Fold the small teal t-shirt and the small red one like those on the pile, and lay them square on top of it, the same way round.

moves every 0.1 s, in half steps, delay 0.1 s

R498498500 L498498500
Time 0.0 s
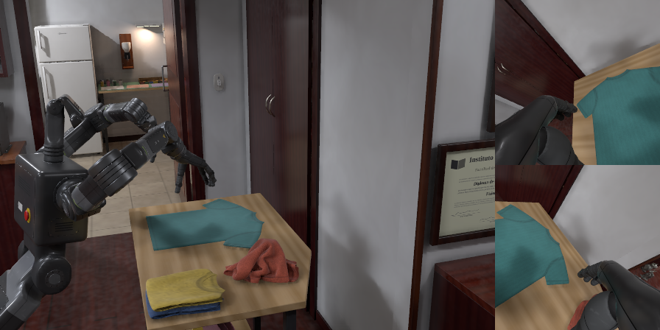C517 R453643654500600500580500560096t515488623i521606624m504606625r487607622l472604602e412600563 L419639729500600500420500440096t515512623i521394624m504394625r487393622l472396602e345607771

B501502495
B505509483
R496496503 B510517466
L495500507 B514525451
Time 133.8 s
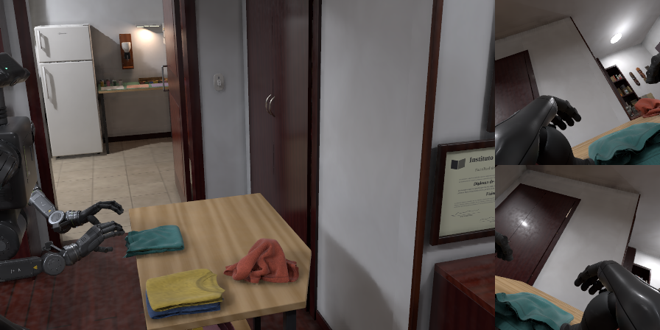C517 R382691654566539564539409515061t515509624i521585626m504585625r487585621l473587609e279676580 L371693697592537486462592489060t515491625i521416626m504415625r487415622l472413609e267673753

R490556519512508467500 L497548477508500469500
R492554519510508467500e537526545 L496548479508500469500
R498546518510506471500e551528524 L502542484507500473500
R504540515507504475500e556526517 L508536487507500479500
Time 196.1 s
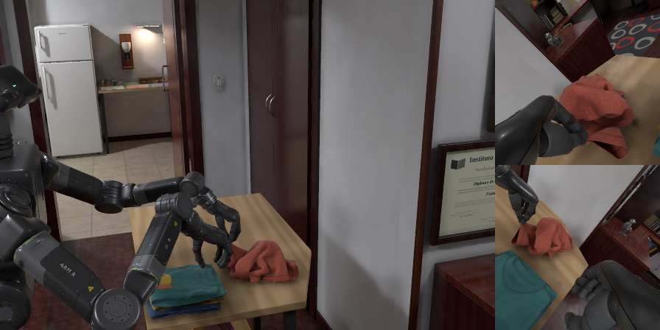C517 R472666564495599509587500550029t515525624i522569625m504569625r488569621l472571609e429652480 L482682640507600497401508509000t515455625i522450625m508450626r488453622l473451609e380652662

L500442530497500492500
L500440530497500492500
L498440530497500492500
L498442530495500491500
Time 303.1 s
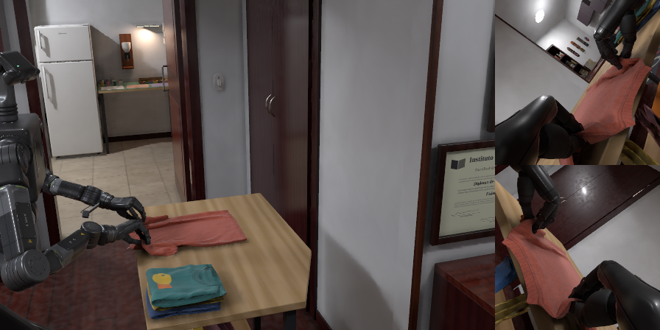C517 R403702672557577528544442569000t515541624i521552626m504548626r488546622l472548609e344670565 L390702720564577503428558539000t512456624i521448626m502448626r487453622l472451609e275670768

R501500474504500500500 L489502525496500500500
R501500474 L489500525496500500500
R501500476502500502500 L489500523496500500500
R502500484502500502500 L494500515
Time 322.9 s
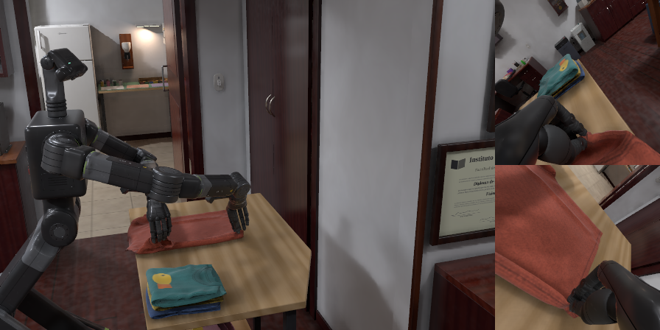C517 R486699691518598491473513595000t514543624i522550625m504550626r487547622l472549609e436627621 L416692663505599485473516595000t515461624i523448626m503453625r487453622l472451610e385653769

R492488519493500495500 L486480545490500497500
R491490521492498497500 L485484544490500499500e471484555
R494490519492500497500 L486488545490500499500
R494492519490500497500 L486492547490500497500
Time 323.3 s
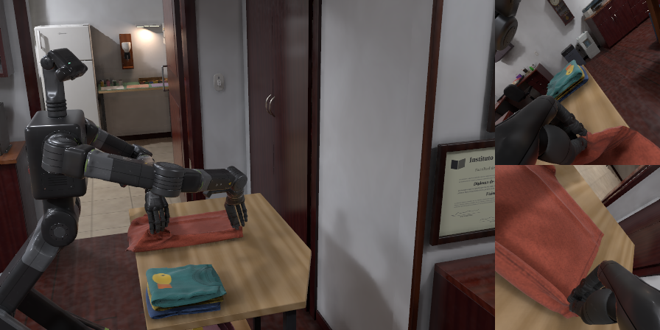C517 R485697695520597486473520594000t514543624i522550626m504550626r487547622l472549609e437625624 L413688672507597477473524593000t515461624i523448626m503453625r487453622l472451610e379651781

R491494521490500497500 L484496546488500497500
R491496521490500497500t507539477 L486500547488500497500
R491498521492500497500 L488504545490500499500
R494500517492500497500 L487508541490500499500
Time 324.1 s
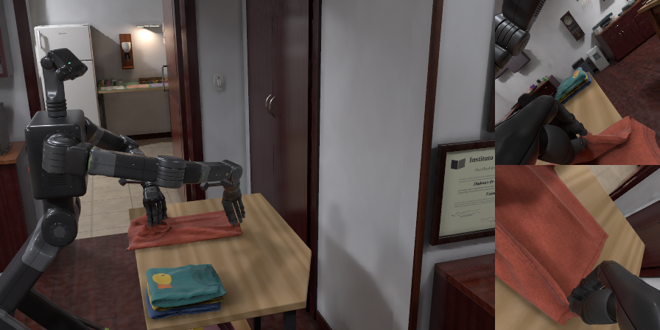C517 R483698702524593473474533591000t514543624i522550626m504550626r487547622l472549609e436623636 L409690690511592462475539589000t515461624i523448626m503453625r487453622l472451610e361646797

R495506511492500497500 L491528525490500499500
R495508509492500497500 L493530523490500497500
R495512507490500497500 L494530517490500497500
R497512506492500497500 L494530515490500497500
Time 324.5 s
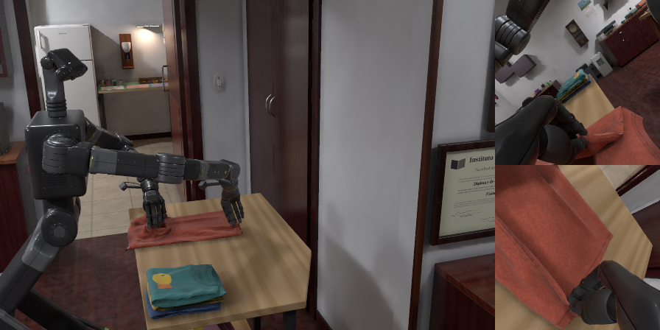C517 R483700705527591468475539589000t514543624i522550626m504550626r487547622l472549609e435623641 L407696695513589456476546585000t516461624i523448626m504452625r487453622l472451610e354648799

R498508504494500497500 L495522507492500497500
hold
hold
hold
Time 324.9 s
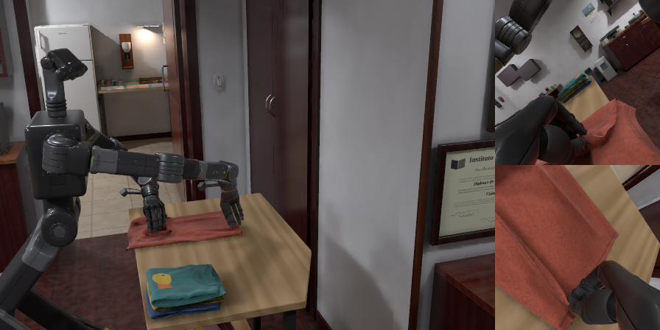C517 R482701706528589464476543587000t514543624i522550626m504550627r487547622l472549609e435623643 L406700697514586452476550583000t516461624i523448626m504452625r487453622l472451610e350651799

hold
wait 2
R498496496 L498498496
hold
R498498496
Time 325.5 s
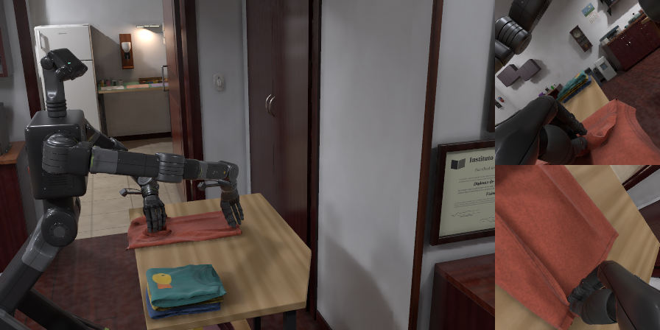C517 R482701705528589464476542587000t514543624i522550626m504550627r487547622l472549609e435623643 L406700696514586452476550583000t516461624i523448626m504452625r487453622l472451610e350651798

L498498496
hold
L498498498
hold
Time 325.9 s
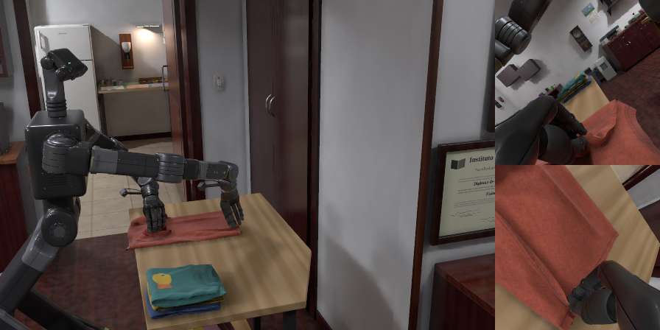C517 R482701705528589464476542587000t514543624i522550626m504550627r487547622l472549609e435623643 L406700696514586452477550583000t516461624i523448626m504452625r487453622l472451610e350651798

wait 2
R498498502 L498500498
R498496504498500500500 L498502498498500500500
R497496506496500500500 L498502498
R499496506496500498500 L498502498498500500500
R497498508496500498500 L498502496498500500500
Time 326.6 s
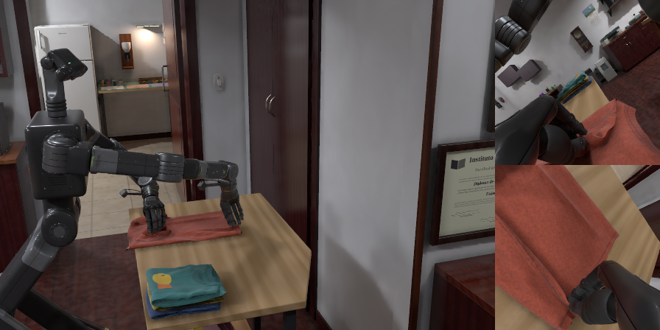C517 R482701706528588463476544587000t514544624i522550626m504550627r487547622l472549609e434623645 L406700696514586451477551583000t516461624i523448626m504452625r487453622l472451610e349652798

R499498506496500500500 L498502496498500498500
R500498504496500500500 L500502496498500498500
R497498506 L500502498498500500500
L498502498498500500500
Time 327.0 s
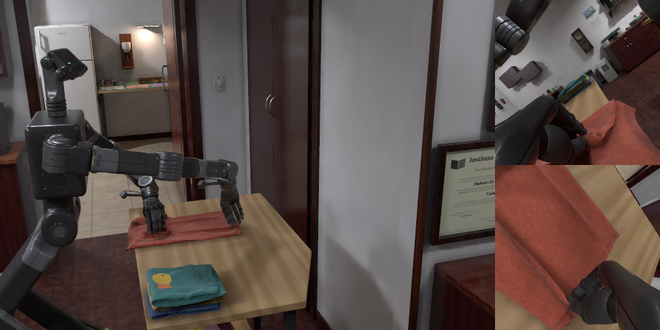C517 R482701708529587461476546585000t514544624i522550626m504550627r487547622l472549609e433623648 L407701696515585449477553582000t516460624i523448626m504452625r487453622l472451610e348653797

L498500498
hold
hold
R498498504498500500500 L498498504
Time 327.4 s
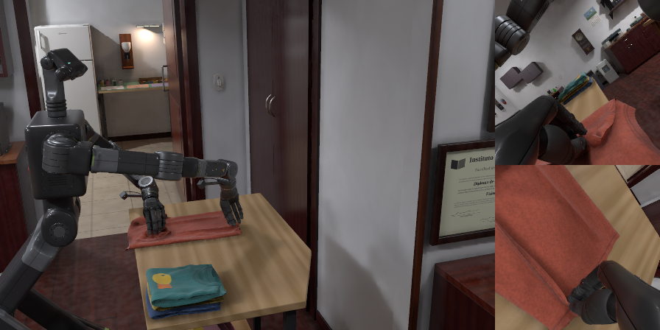C517 R482701708529587460476547585000t514544624i522550626m504550627r487547622l472549609e433623649 L406701696515585449477553581000t516460624i523448626m504452625r487453622l472451610e348654797

R497498508 L497498508498500500500
R497500512498500498500 L497498510
R497500510498500498500 L495500509498500500500
R497500510 L497498510498500500500
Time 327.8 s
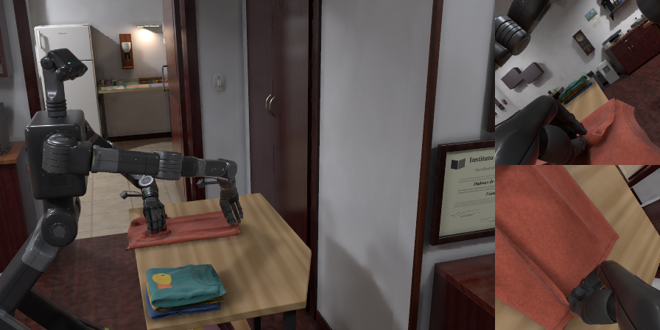C517 R481701711530586459477548585000t514543624i522550626m504550627r487547622l472549609e432624652 L406701698515584448477554581000t516460624i523448626m504452625r487453622l472451610e345654797

R497500510496500500500i496476488 L497498510498500500500
R497500510e487514523 L497498510498500498500
R497500510e490516519 L495500509498500498500
R498500504 L497500506498500500500
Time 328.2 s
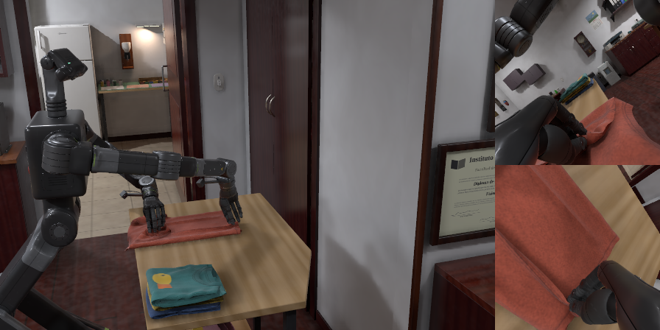C517 R481702713529586457477550584000t514543624i522550626m504551627r487547622l472549609e430626656 L405701700516583446478556580000t516460624i523448626m504452626r487453622l472451610e342654798

hold
Rt507539477
L498498498
hold
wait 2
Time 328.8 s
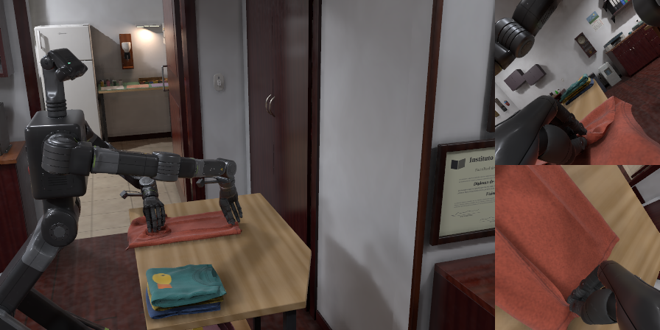C517 R481702713530586457477550584000t514543624i522549625m504551627r487547622l472549609e430626656 L405702701515583446477556580000t516460624i523448626m504452626r487453622l472451610e342655798

L501498492
L501498488
L502496486
L502496486
L502498484
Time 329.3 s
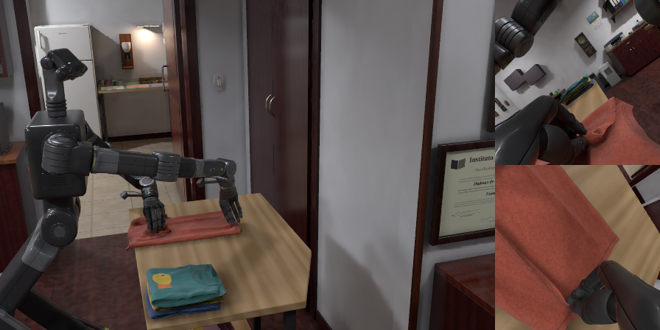C517 R481702713530586457477550584000t514543624i522549625m504551627r487547622l472549609e430626656 L406701699515583446477556580000t516460624i523448626m504452626r487453622l472451610e344655797

L502498486
L501498490
hold
hold
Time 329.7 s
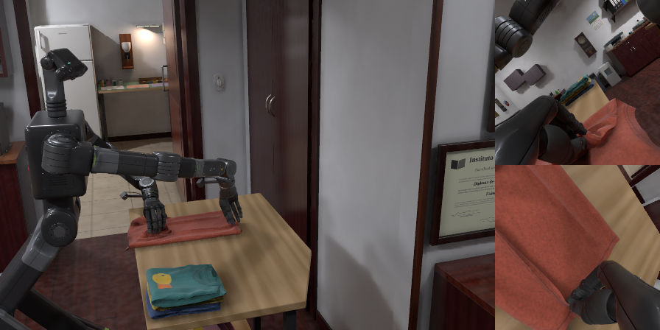C517 R481702713530586457477550584000t514543624i522549625m504551627r487547622l472549609e430626656 L406701697515583446477556580000t516460624i523448626m504452626r487453622l472451610e345656796

hold
Rt506535480i497482491m501488493r500502500l500502500 L498498500t504467482i496523489m501509494r500499500l500499500
Rt504516492i499496498m500499497r500508500l499507501 Lt502484493i498506497m501498498r500492500l499495500
Rt502493499i500511500m498512500r499515500l499518501 L498498500t500505499i499492499m501489499r500485500l499485500
Rt501484501i499515500m498513500r500519501l500517500 Lt500513501i499487499m502482501r499485501l500483500
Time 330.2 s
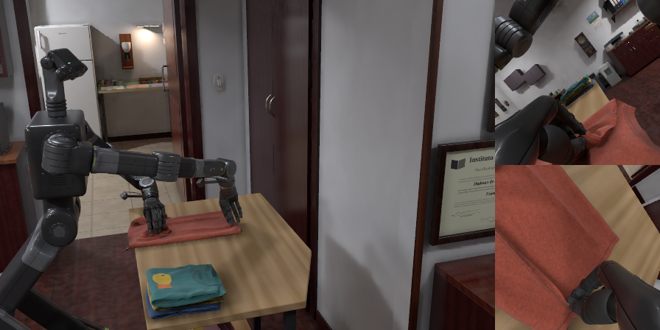C517 R481702713530585457477550584000t514544624i522551626m506553626r487552622l472553610e430626656 L406701697515583446477556580000t515459623i522446627m503450625r487448622l472448609e345656796

Rt502481501i499519500m499513499r501512500l501512499 Lt500516502i499487499m501484501r500492499
Rt500487501i499510500m500506499 Lt500511502i499491500r500494499l501494500
Rt500496500i500502500r500501499 Lt500503501i500498500m500498500
hold
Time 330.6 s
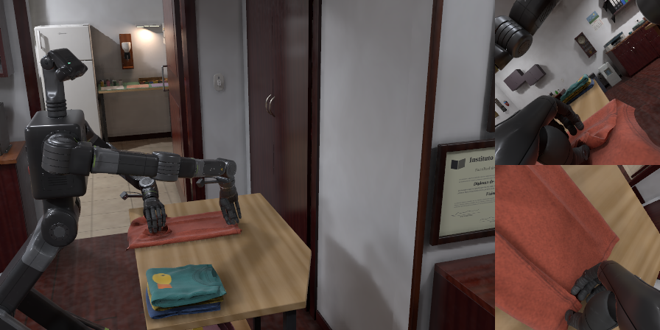C517 R481702713530585457477550584026t515526624i521568626m504567625r488566622l472568609e430626656 L406701697515583446477556580026t515474625i521432625m504432626r487435621l472432610e345656796

R498498500t500501500 Lt500499500
R498496500t500501500 L498496500
R498494500 L498494502
R498492500e498504502 L498492504e503490506
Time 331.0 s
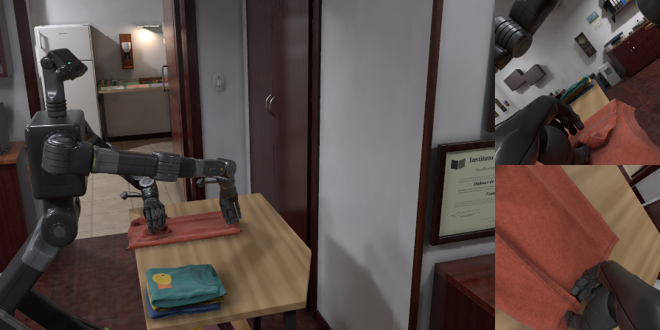C517 R481702714530586457477550584025t515527624i521566626m504567625r487567621l472569609e430626657 L406701697515583446477556580024t515473625i521433625m504434625r487433621l472432610e344655797

R498492502e498506502 L498492504
R498492502 L498490504
R498488504 L497490506
R495484505 L497486508
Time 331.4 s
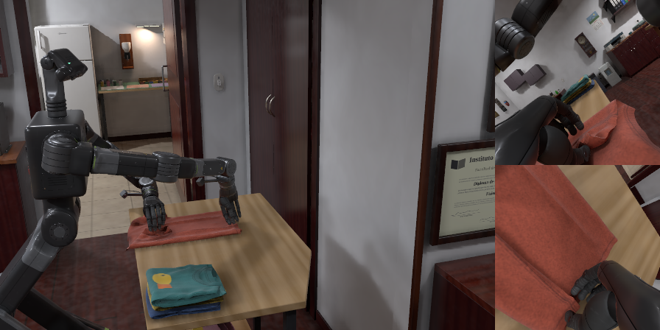C517 R481701714530585457477550584024t515527624i521566626m504567625r487567621l472569609e429626657 L406700699515583446477556580024t515473625i521433625m504434625r487433621l472432610e344653798

R495480505 L495482511
R495474505 L494474515
R496466500504500500500 L495470524504500500500
R496460483512500503500 L498470534512500503500
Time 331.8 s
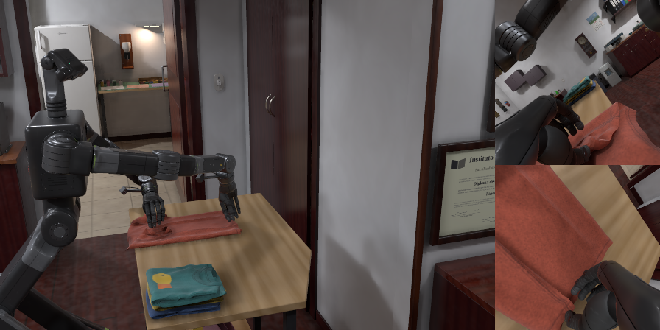C517 R480696716530586458477549584024t515527624i521566626m504567625r487567621l472569609e431624656 L405696702515583446477556580024t515473625i521433625m504434625r487433621l472432610e342650801

R496456467519500506500 L499470544522500505500
R495452457525500509500 L500466552527500507500
R496454453527500511500 L499462558529500508500
R494462453529502512500 L499464560527500507500
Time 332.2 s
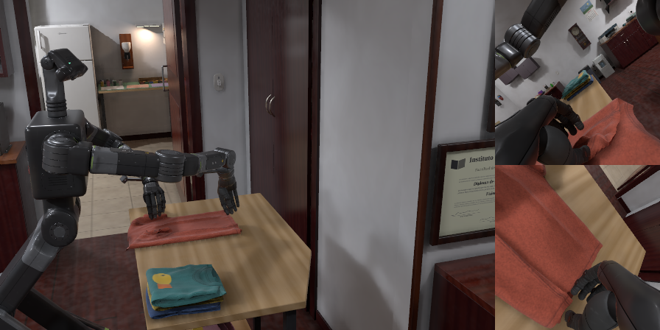C517 R479687710526592470474536590024t515527624i521566626m504567625r487567621l472569609e436622636 L405689713512591460475542587024t515473625i521433625m504434625r487433621l472432610e343637808

R493470457527502509500 L501466561527500507500
R495476459525502509500 L501466559527500507500e498450516
R496484469519500508500 L499474542519500506500
R498492482 L500486520510500503500
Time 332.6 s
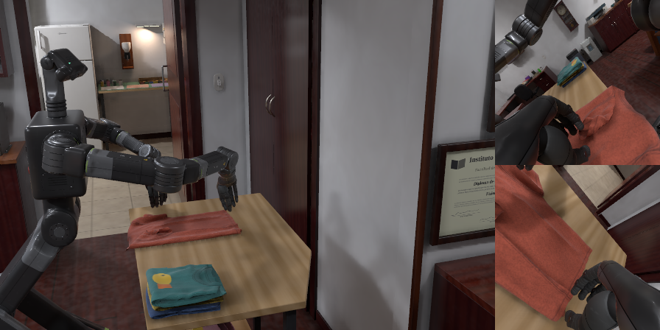C517 R478682702519597488474517595024t515527624i521566626m504567625r487567621l472569609e437624621 L405683726507597478473524593024t515473625i521433625m504434625r487433621l472432610e342627811

hold
hold
hold
R475502489502500502500 L511496507502500500500
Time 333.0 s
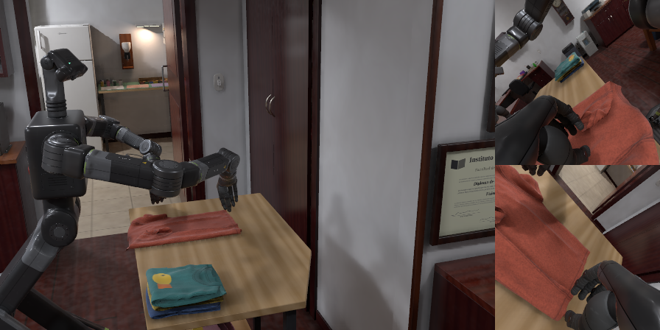C517 R478682701517598490473514595024t515527624i521566626m504567625r487567621l472569609e437624620 L405682727506598480473521594024t515473625i521433625m504434625r487433621l472432610e342627811

R452504480503500504500e495500457 L522494519504500500500
R443504475503500504500 L529492524506500499500
R443502475502502504500 L529494524506500499500
R443504475501502506500 L529496526506500501500
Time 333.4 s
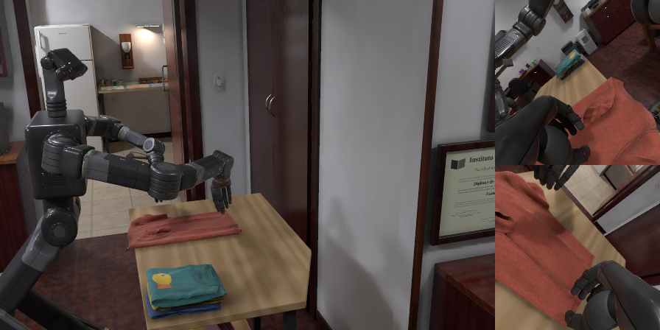C517 R469683698515599492473512595024t515527624i521566626m504567625r487567621l472569609e435625610 L409681732506598482473519595024t515473625i521433625m504434625r487433621l472432610e344626811

R442504477503500506500 L529494528506500501500
R444504477503500506500 L529492526506500499500
R442504477501500506500 L529494526506500499500
R444504477501500506500 L529494524506500499500
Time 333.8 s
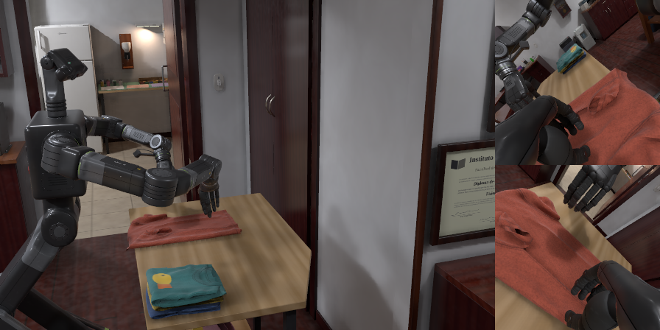C517 R457684693511599493473510596024t515527624i521566626m504567625r487567621l472569609e433626601 L416681738506599486473515595024t515473625i521433625m504434625r487433621l472432610e346626811

R442506477503500506500e486500462 L529494524506500499500
R444508477 L534494522506500499500
R444508479502500504500 L538496521506500499500
R444512481503500504500 L540498517506500499500
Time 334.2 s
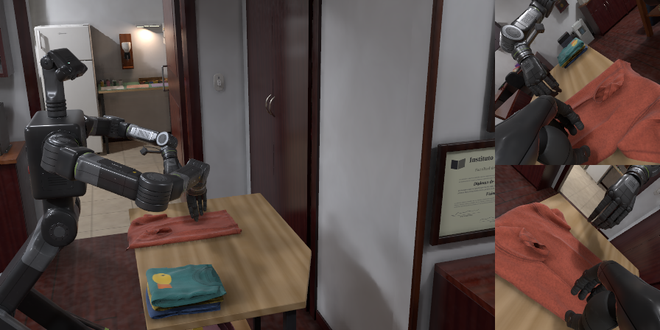C517 R446686688508600495473507596024t515527624i521566626m504567625r487567621l472569609e430627594 L423680743506599490473511596024t515473625i521433625m504434625r487433621l472432610e350626809

R442514481503500506500 L544498515506498497500
R444516483503500504500 L545500514504498497500
R444516483503500504500 L547500514504500497500e534498488
R444516483503500504500 L547500514506500497500
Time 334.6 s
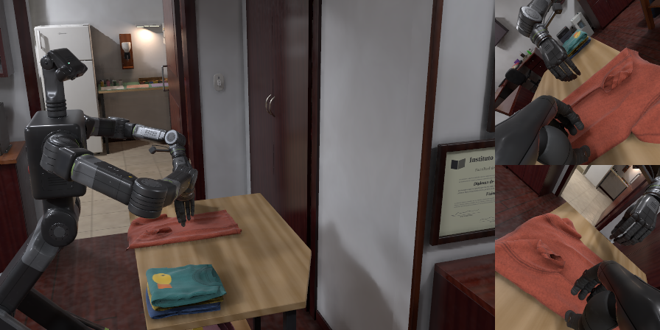C517 R434689685505600497473504596024t515527624i521566626m504567625r487567621l472569609e426630588 L432680747508599494473508596024t515473625i521433625m504434625r487433621l472432610e357627807

R444516483503500504500 L549500514506500497500
R445518485503500504500 L549502514506500497500
R449518490503500504500 L549502512507500495500
R452524494 L553504511507500495500
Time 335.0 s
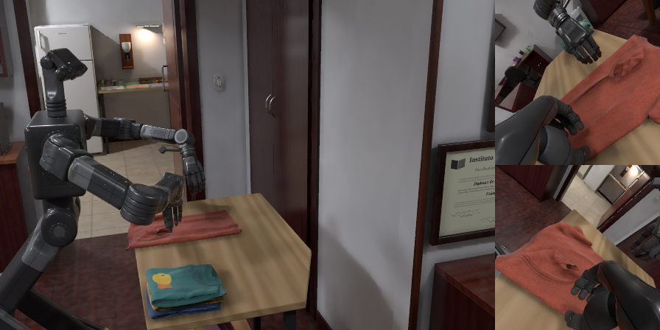C517 R423693682501600499473501596024t515527624i521566626m504567625r487567621l472569609e422632583 L443681751510600498473504596024t515473625i521433625m504434625r487433621l472432610e365628804

R458526501e496512500 L554506507506500497500
R463528510 L554508505506500497500
R468526518 L550510504505500495500
R472522529 L544510503
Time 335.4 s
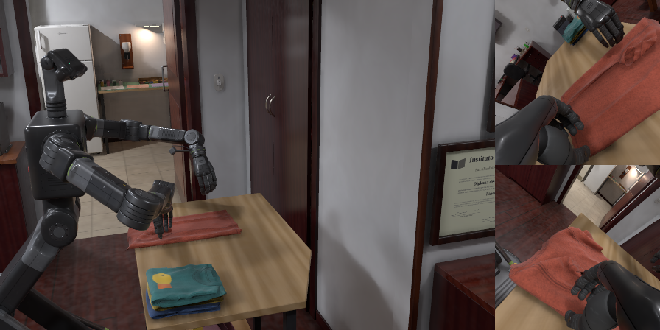C517 R415699683500600500473500596024t515527624i521566626m504567625r487567621l472569609e422636585 L454683752512599502473501596024t515473625i521433625m504434625r487433621l472432610e373629798

R475514537 L536510502502498498500
R478506548 L530510500
R481504554 L524512499
R483500558 L518512498e518498486
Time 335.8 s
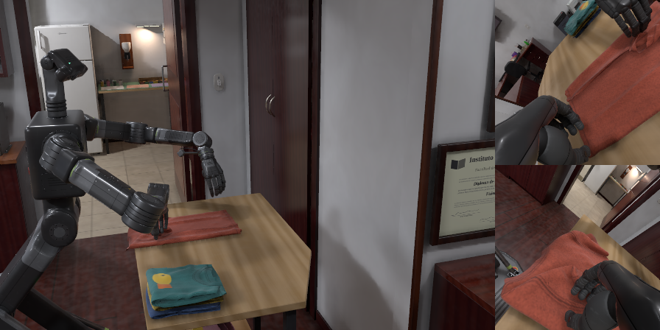C517 R410702691500600500473500596024t515527624i521566626m504567625r487567621l472569609e424641594 L462686753513599503473500596024t515473625i521433625m504434625r487433621l472432610e379631794

R483498558 L514510500e514498488
R483496556 L512508499
R483494556 L510510499
R483490556 L510510497
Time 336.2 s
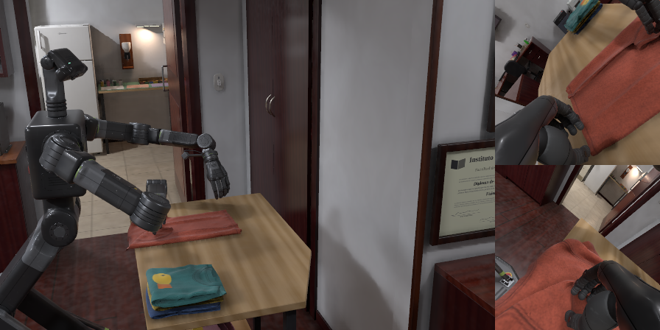C517 R406702703500600500473500596024t515527624i521566626m504567625r487567621l472569609e427645606 L465688753513599503473500596024t515473625i521433625m504434625r487433621l472432610e381631791

R483488556 L508510499
R483484554500502500500 L506510499
R485478555 L504508497
R486472551502504500500 L504506497
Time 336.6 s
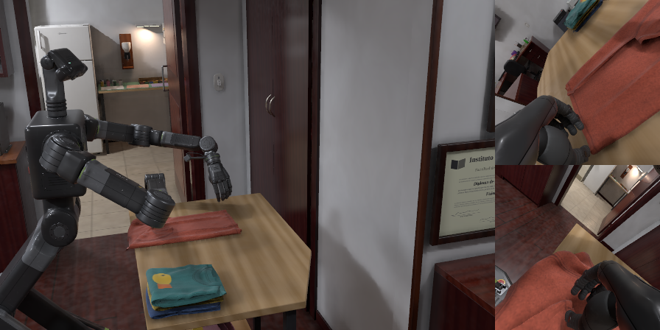C517 R403699715500600499474501596024t515527624i521566626m504567625r487567621l472569609e428647619 L468691753513599503473500596024t515473625i521433625m504434625r487433621l472432610e383632789

R486470549502506500500 L502506498
R486472549500508498500 L502506498
R488474551500508498500 L500506498
R486482553500506500500e501494557 L500506496
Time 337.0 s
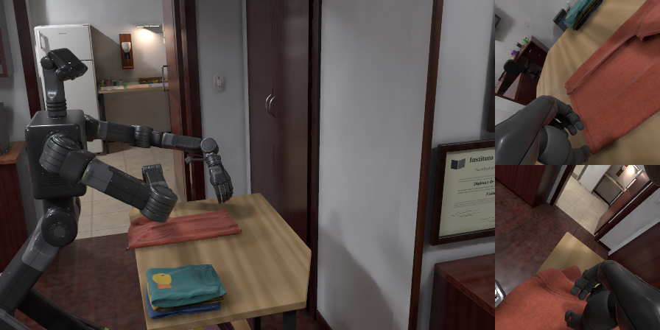C517 R400694726500600499478501598024t515527624i521566626m504567625r487567621l472569609e428647630 L468693753513599503472500596024t515473625i521433625m504434625r487433621l472432610e384633788

R486490553500506500500 L500506496
R486498553502506500500 L500506496
R487504555502508500500 L500506498
R487508557502508500500 L498506498
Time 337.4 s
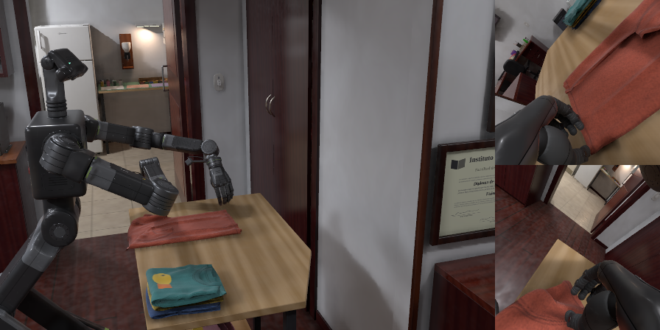C517 R397693738500600500482500598024t515527624i521566626m504567625r487567621l472569609e426647641 L469695753513599503473500596024t515473625i521433625m504434625r487433621l472432610e384634787

R488510551500506498500 L498504498
R492506531500504498500 L498502498
R497500510
hold
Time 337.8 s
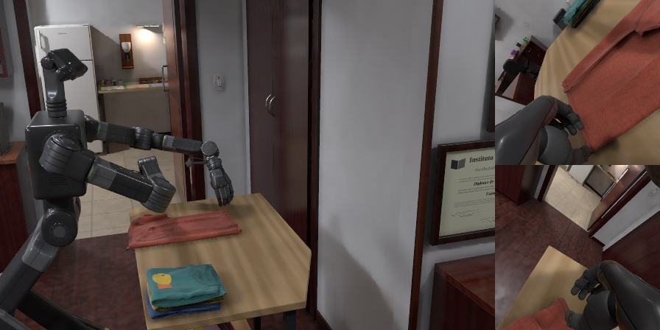C517 R395695747500600499486501599024t515527624i521566626m504567625r487567621l472569609e423648649 L469696753513599503472500596024t515473625i521433625m504434625r487433621l472432610e384634787

hold
hold
R498508498 L498506498
R498520500 L498516498
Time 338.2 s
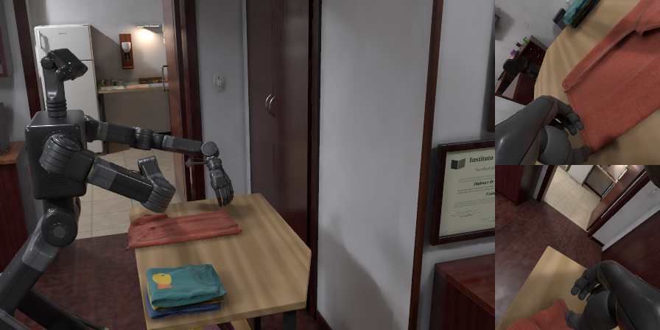C517 R396695747500600500486500599024t515527624i521566626m504567625r487567621l472569609e423649648 L469696753513599503472500596024t515473625i521433625m504434625r487433621l472432610e384635787

R498526500 L498522498
R496524500 L498522496
R496524498 L498522496
R498524500 L500520496
